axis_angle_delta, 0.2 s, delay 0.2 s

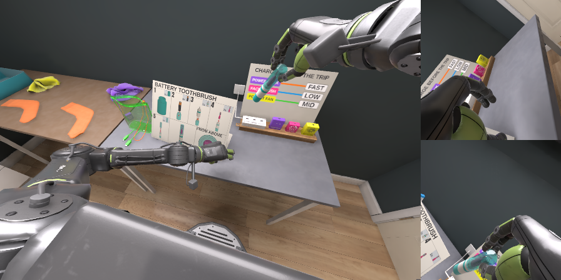R 451 -48 463, 45 20 -87, 75 45 49, 17, tips 15 30 124, 24 60 125, 6 62 125, -10 43 56, -22 42 51. L 411 52 82, 41 -20 -89, -38 85 -36, 50, tips 15 -14 124, 23 -79 126, 7 -79 125, -10 -40 66, -21 -39 60. Base. Camera 95 19 617, 59 17 -79, 27 -96 0

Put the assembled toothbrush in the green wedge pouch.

right position: 0.0 0.1 0.0; rotation: -0.63 -0.75 -0.19 0.1; gripper: 0.2; thumb: 0.1 2.1 -0.7; index: -0.2 -0.9 -0.3; middle: -0.1 -1.1 -0.5; ring: 0.0 0.0 0.0; little: 0.1 -0.1 0.1
left position: 0.0 0.1 0.0; rotation: 0.84 0.54 -0.05 0.1; gripper: 5.0; thumb: 0.0 0.0 0.0; index: 0.1 0.0 0.0; middle: 0.0 0.0 0.0; ring: 0.0 -0.1 0.0; little: 0.0 0.0 0.0
base: -0.6 11.3 0.2
